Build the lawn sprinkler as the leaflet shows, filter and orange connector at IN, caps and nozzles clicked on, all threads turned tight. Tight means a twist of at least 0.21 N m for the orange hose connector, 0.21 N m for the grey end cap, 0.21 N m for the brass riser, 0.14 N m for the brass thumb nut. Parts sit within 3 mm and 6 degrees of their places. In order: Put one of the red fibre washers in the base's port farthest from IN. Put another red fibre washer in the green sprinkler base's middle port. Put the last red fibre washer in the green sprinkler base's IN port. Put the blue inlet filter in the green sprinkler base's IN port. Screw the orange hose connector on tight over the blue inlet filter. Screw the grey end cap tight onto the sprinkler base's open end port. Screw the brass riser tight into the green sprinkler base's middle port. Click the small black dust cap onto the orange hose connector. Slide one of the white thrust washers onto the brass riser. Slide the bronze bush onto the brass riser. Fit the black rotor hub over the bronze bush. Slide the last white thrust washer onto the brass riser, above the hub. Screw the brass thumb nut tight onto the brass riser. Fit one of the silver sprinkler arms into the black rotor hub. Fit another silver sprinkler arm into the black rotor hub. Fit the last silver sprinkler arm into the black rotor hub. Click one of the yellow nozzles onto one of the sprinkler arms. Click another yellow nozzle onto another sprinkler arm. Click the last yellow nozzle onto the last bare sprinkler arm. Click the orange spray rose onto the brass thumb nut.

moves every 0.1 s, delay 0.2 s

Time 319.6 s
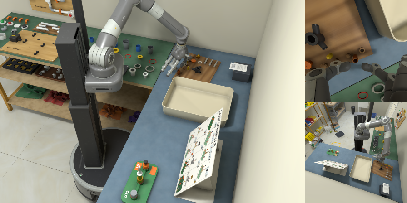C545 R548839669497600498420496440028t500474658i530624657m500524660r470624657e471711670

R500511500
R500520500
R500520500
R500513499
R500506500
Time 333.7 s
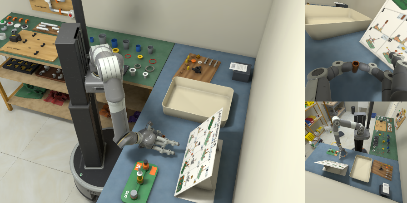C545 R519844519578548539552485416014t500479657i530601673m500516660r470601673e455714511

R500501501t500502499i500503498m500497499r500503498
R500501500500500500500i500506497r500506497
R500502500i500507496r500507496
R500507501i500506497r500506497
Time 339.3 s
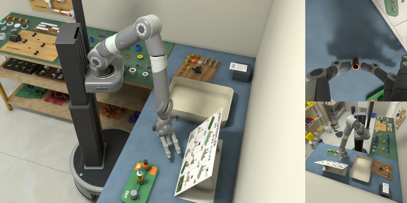C545 R517850518501600497545496411022t500476658i530624657m500521660r470625657e498693563

Rt500499499m500498499r500499501
Rt500501498i500497503m500495497r500496504
Rt500503496i500493506m500492495r500493506
R500499500t500505497i500493506r500493506
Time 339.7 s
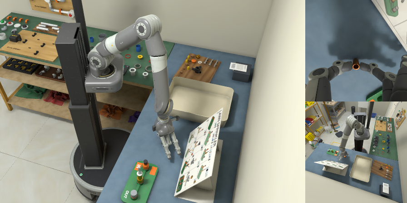C545 R517850518502600497545496411016t500479659i530624657m500518661r470625657e498693563

R500496500t500506497i500492506m500491496r500492506
R500491500i500492506r500492506
R500485500i500492506r500492506
R499481500i500492505r500492505
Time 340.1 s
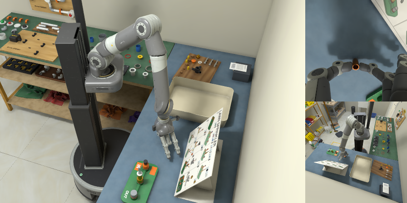C545 R517849518502600497545496411014t500479657i530618663m500517659r470618663e498693563

R499487500i500492505r500492505
R500496501i500493504r500492505
Ri500492504r500492505
hold
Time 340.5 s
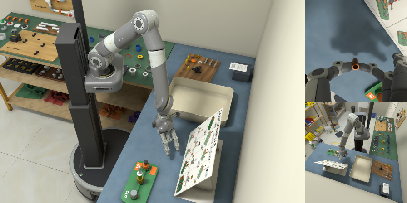C545 R517843518502600497545496411014t500479657i530607670m500516659r470608670e495689567

R499499499i500494503
R499494497i500494503
R497488493
R491479481
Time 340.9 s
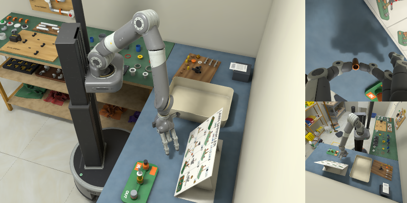C545 R517842518501600497545496411014t500479657i530600674m500516659r470600674e495689567

R485471468
R481468459
R479469455
R478471453
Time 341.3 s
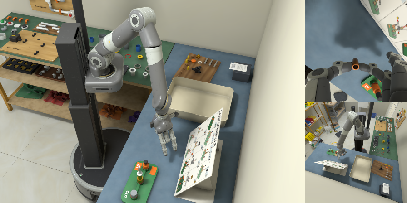C545 R514834510502600497545496411014t500479657i530595676m500516659r470600675e490685566

R478472452499500500500
R478474451
R477475451
R477477450
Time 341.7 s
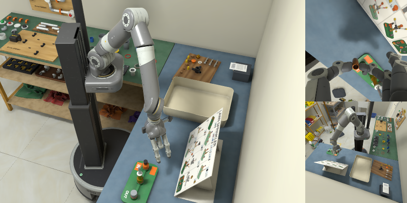C545 R504821489502600496545496411014t500479657i530595676m500516659r470600675e483682560

R477479450
R478484452
R480489456499500500500
R486498471
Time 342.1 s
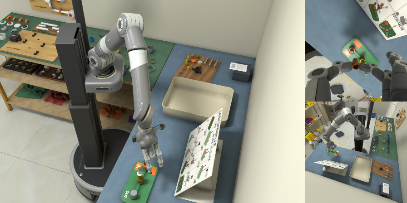C545 R493810467502600496545496411014t500479657i530595676m500516659r470600675e478684550

R493504486
R498504496
hold
hold
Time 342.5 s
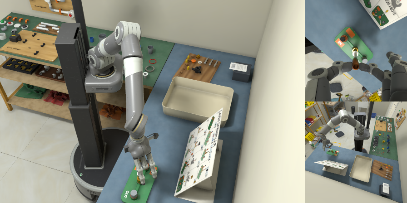C545 R487809454502600496545496411014t500479657i530595676m500516659r470600675e476689541

R500503500499500500500
R500507500
R500510500
R499511500
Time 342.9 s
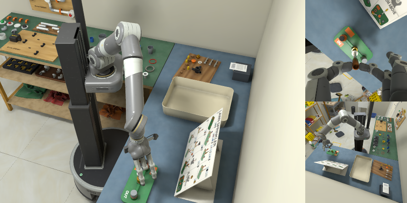C545 R486809454502600495545495411014t500479657i530595676m500516659r470600675e476689541

R499511500e506506497
R500511500e506506497
R501507501
hold
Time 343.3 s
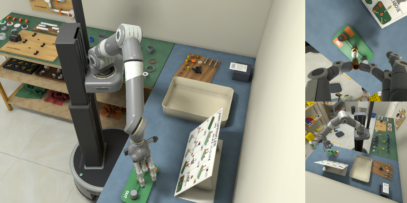C545 R486814453502600495545495411014t500479657i530595676m500516659r470600675e478691540

hold
R500500500
hold
R500505500
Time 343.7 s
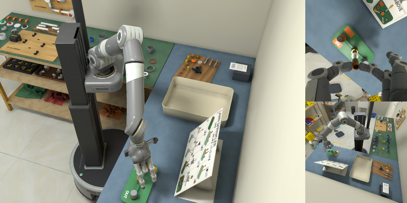C545 R486816454502600495545495411014t500479657i530595676m500516659r470600675e478692539

R499514500
R500520500
R500519500
R500512500
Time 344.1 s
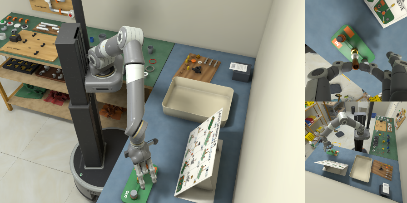C545 R486819454502600495545495411014t500479657i530595676m500517659r470600675e479694538

hold
R500501500
hold
hold
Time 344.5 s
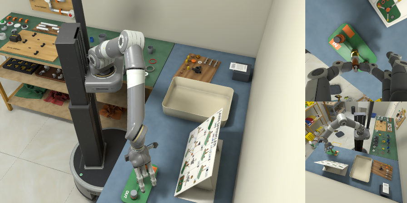C545 R486825453502600495545495411014t500479657i530595676m500516659r470600675e480696536

Rt500503499m500496498
Rt500501500m500499500
Rt500498500m500501500
Rt500497500m500503500
Rt500496499m500504499
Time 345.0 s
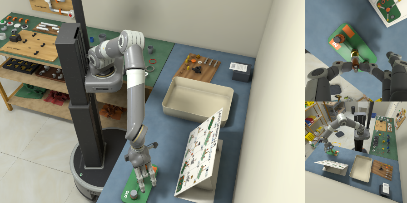C545 R486825453502600495545495411015t500479657i530595676m500517660r470600675e480696536

Rt500496500m500504500
Rt500497500m500503500
Ri500514492m500503500r500512493
Ri500519489m500502500r500515491
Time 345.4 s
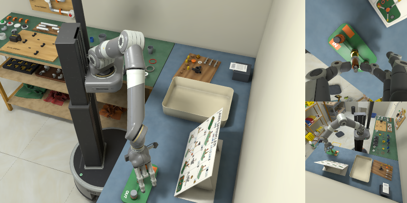C545 R486825453502600495545495411023t500475657i530595676m500521659r470600675e480696536

Ri500523485r500513491
Rt500500501i500517488r500508494
Ri500511491r500505496
R500494500i500507495m500501501r500507495
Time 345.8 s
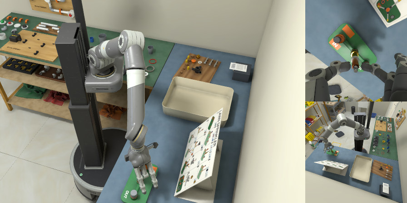C545 R486825453502600495545495411026t500474657i530615665m500523659r470612667e480696536

R500483501r500513489
R503471507t500492500m500509501r500511491
R508460519500499500500m500509500r500506494
R514461533500498501500r500502498
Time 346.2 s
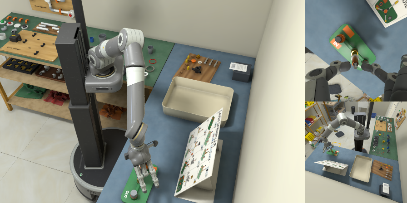C545 R486820454502600495545495411027t500474658i530624657m500524660r470620661e479695537

R520473547501498501500t500496500r500501499
R524484555501498500500
R525489558501498500500r500505496
R524492559501498501500
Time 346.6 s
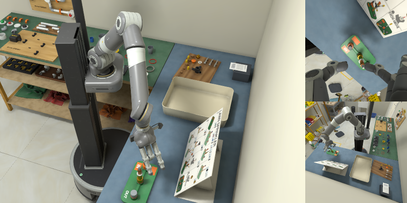C545 R494806470502600495547494412043t500466658i530624657m500533660r470622660e477683552

R524495559501497501500r500502498
R525497559i500500499
R525498559501498500500
R525500559501497500500i500501499
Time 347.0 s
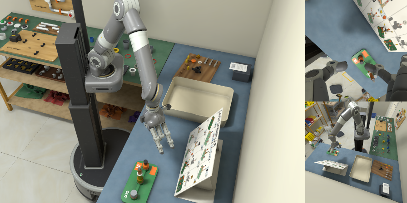C545 R505803496502600495551494414044t500465658i530624657m500533660r470625657e474673569

R524501559501497501500
R525501559501498501500
R525502558501498500500
R524502558501498500500
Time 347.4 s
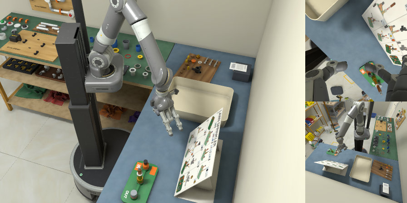C545 R516803522502600495554495416044t500465658i530625656m500533660r470625657e469668582

R524503558501497500500
R525504558
R525505559501498500500
R524505558501497500500
